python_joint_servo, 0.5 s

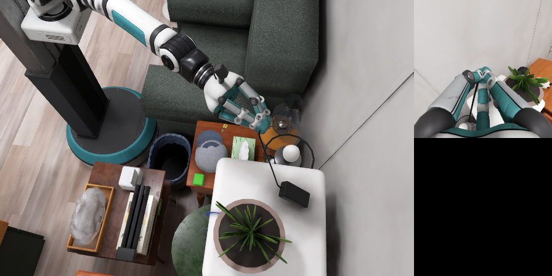R joints 34 57 32 -3 8 158, 862 -551 1483, 82 -57 -11, -32 -29 -90, 0, tips 0 -7 148, 8 -4 151, 5 6 151, -3 4 150, -9 -5 147. Torso joints 835. Camera 791 -878 2089, -6 41 -91, 99 14 0
arm.servo_j([0.602, 0.992, 0.551, -0.049, 0.133, 2.754])
arm.gripper.move(0.000)
arm.move_thumb(0.000, -0.007, 0.148)
arm.move_index(0.008, -0.004, 0.151)
arm.move_middle(0.005, 0.006, 0.151)
arm.move_ring(-0.003, 0.004, 0.150)
arm.move_little(-0.009, -0.005, 0.147)
torso.move(0.835)

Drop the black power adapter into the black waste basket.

arm.servo_j([0.601, 0.985, 0.584, -0.061, 0.108, 2.766])
arm.gripper.move(0.050)
arm.move_thumb(0.000, 0.023, 0.127)
arm.move_index(-0.036, 0.011, 0.115)
arm.move_middle(-0.022, -0.031, 0.116)
arm.move_ring(0.023, -0.031, 0.115)
arm.move_little(0.025, 0.008, 0.116)
torso.move(0.873)
